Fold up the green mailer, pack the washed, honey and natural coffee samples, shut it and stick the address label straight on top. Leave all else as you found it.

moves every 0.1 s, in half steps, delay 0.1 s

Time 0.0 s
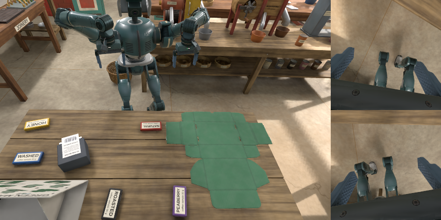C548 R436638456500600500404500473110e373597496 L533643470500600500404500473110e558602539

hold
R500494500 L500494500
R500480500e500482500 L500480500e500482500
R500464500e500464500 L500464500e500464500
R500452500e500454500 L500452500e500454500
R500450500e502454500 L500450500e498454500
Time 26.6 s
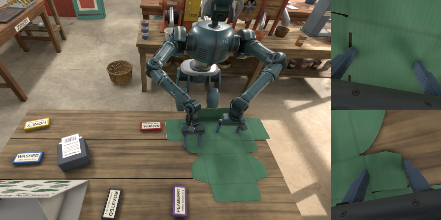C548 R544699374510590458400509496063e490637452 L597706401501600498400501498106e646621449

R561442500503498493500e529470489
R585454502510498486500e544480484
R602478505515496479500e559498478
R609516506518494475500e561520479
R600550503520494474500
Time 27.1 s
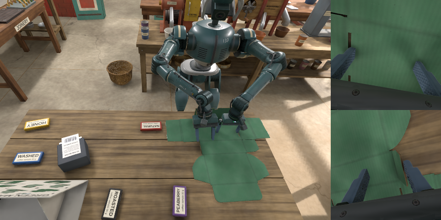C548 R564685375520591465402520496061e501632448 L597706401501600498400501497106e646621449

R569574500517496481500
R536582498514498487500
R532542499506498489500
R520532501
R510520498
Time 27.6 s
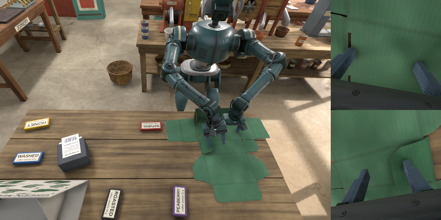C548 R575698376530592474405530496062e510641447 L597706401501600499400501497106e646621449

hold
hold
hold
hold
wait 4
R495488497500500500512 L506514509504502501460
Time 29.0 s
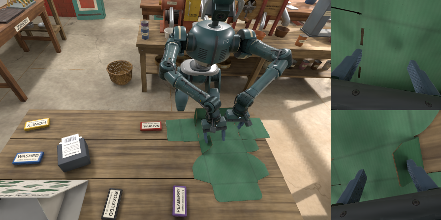C548 R570690380519595477402519496074e507634447 L603694404500600499400500496074e656611454

R517534599527496526500e522490496 L551426562492500499500
R517556590526498520500e524504496 L556460588492500499500e579444562
R512566569521498515500 L559488606492500499500
R506562546515500508500 L560500612492500499500e592490565
R502550524507500503500 L557506608494500499500e590508564
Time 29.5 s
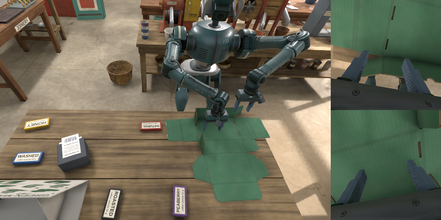C548 R573701402501600498400501495074e512636446 L616680425500600491400500496062e678599470

R501540508 L551510599494500499500e581522559
R500532500 L536528571496500499500e557534535
R500532498 L521552539498498498500e532542507
R500534500 L510582510e513558482
L509598494e506566473
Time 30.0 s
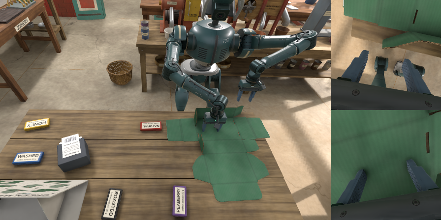C548 R573705404501600499400500495074e512638446 L626687443501599486400500495062e691608476

L523582470e514566485
R498534500502500500500 L538554449e516552499
L543530430502500502500
L535516417504500501500
L509508411508500501500
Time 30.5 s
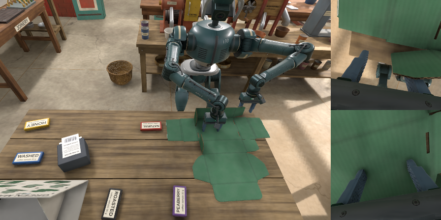C548 R573705404501600500400500495074e512638446 L634703433501599487400500495062e693620474

L481504410510500500500
L450502421512500500500
L427500439514500500500
L414500470514500502500e420502445
L414502496513500502500
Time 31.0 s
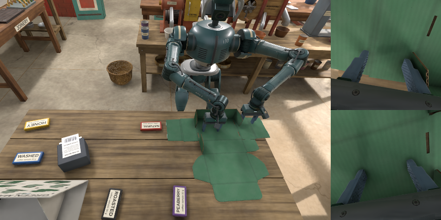C548 R573705404500600500400500495074e512638446 L624703414501600498400501496062e675622459

L432502516510500500500
L450504527
L466502528504500501500
L475502522
L486502513502500500500
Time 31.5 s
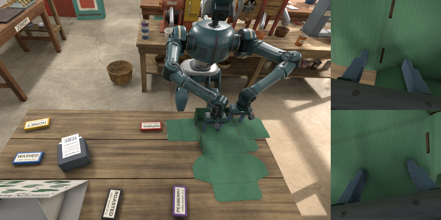C548 R573705404500600500400500495074e512638446 L609703420500600505400500496062e667622455

hold
hold
hold
hold
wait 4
L501506494
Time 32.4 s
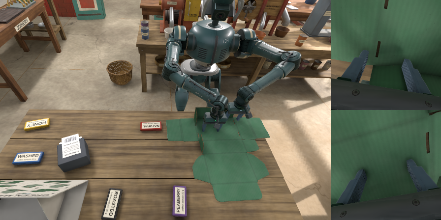C548 R573705404500600500400500495074e512638446 L608703421500600505400500495062e667622455

hold
hold
hold
L512502486
L528500475498498500500
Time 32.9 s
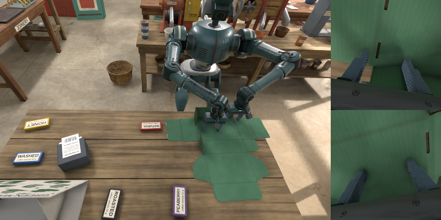C548 R573705404501600500400500495074e512638446 L609703420500600505400500496062e667622455

L557490466494496501500
L577478463490498500500
L574474459486500500500
L554480450482500501500e532486523
L533488417476498504500e509498507
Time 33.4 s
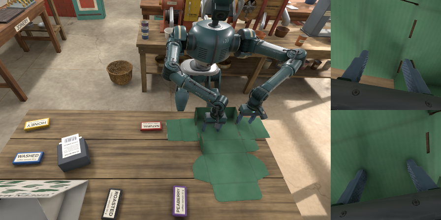C548 R573705404500600500400500495074e512638446 L625698410499600494400499494062e678620461

L519494383471498507500e488506492
L510506370465498508500
L509514377461498507500
L506528406465498506500
L502536439472498505500
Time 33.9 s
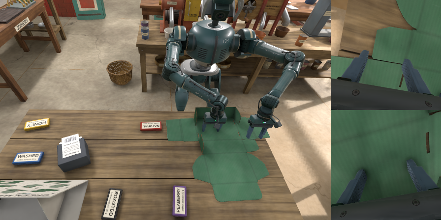C548 R573705404500600500400500495074e512638446 L629699382494593465401491494062e674625458

L497538470482498503500
L496530489
L497522496
L499518496
hold
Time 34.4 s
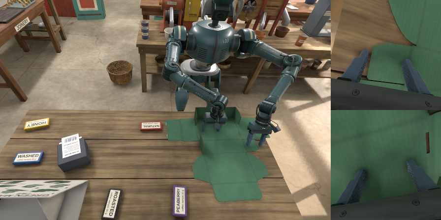C548 R573705404501600499400500495074e512638446 L628705378493590457401490494062e674628457

L502514498
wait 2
L498512498
L494510501
L490508502
L489506504
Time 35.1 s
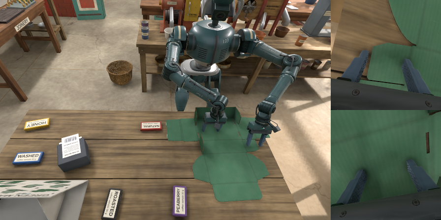C548 R573705404500600500400500495074e512638446 L628705378494590457401490494062e673628457

L486504502
L488504500
L489498498
L487490498
L486476498
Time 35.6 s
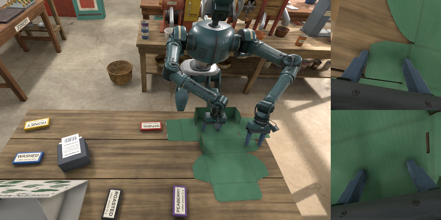C548 R573705404500600500400500495074e512638446 L627704379494590457401491494063e673627457

L477462498
L461448496503500506500
L440444496504502510500
R500534500 L414456494509504515500
L395480493514504522500
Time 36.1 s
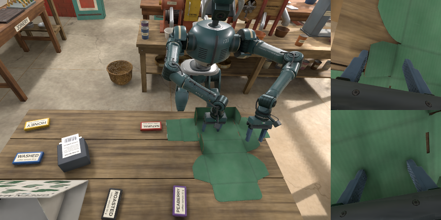C548 R573705404500600499400500495074e512638446 L621691379493590458401489493064e669622456

L387516493517506528500
L402550494517506528500
L432574495516504522500
L461578496513502516500e471548485
L466540494
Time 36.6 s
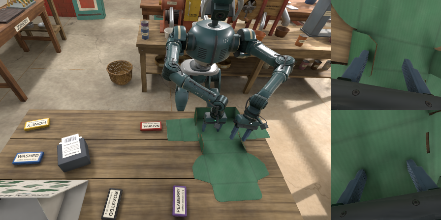C548 R573705404500600500400500495074e512638446 L598695377476592470404473494062e657630450

L479530495501500506500
L489522496
hold
hold
hold
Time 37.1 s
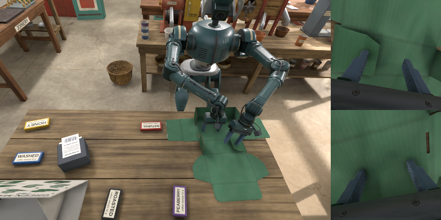C548 R573705404500600500400500495074e512638446 L595700377472591470405469494062e656632450

hold
hold
hold
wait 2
L508492499502500500460
L520480499501500496500
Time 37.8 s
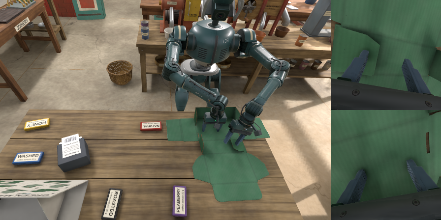C548 R573705404500600500400500495074e512638446 L595699377472591470405469494062e656632450

L542478495502500487500
L557486490504502477500
L570498484507502468500
L572508484508502466500
L562512485507500472500
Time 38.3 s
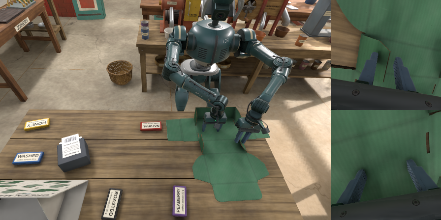C548 R573705404500600500400500495074e512638446 L608695376489596474401487494022e655628450

L545510488505500479500
L523506492
L507506495501500496500
hold
L500504498
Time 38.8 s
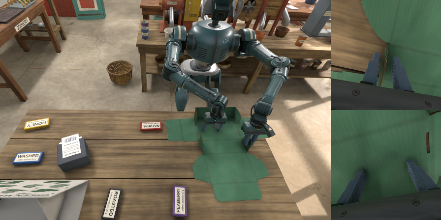C548 R573705404500600500400500495074e512638446 L616696374501597476400500494022e653628450

L500504498
L499504496500500500478
hold
hold
hold
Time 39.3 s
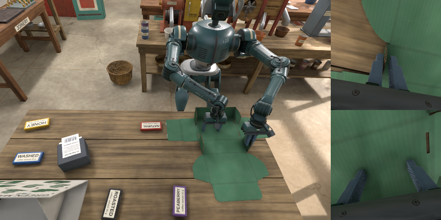C548 R573705404500600500400500495074e512638446 L616696374501597476400500494004e654627450

L498502498
L497496509
L497486521498500500500
L495474541496500501500
L492468560498502500500
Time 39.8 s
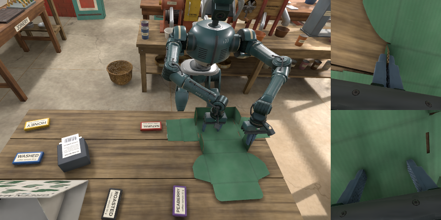C548 R573705404500600500400500494074e512638446 L617694376503596472400501493003e659624451

L490474573500504500500e545454525
L487484579500504502500
L487500579502506502500
L488514573502506500500
L488526563504506499500
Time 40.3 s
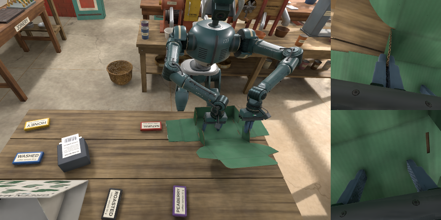C548 R573705404500600500400500493074e512638446 L616690392503594465400500491003e669615458

L489536555506506499500
L491542542
R497532494 L493546530
R497516496498504500500 L495540519
R496494499494504499500
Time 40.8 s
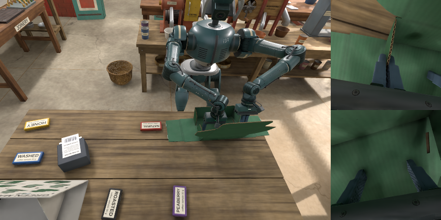C548 R573705404500600500400500493074e512638446 L615694402503593462400500492003e672615459

R496450503487504498500 L497530505
R493406507479502497500
R477388518467500497500e434428517
R454400528457500499500e410428532
R430436528455500498500e400452541
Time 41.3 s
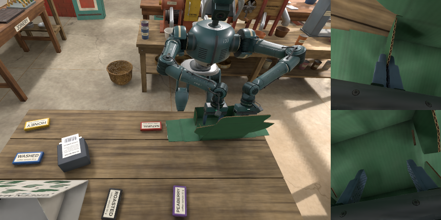C548 R569687408502598480400501494074e498624450 L615695402503593464400501492002e672616459

R419474522461500496500e397478548
R432514505471500499500
R456542489482500499500
R482566475
R497576468
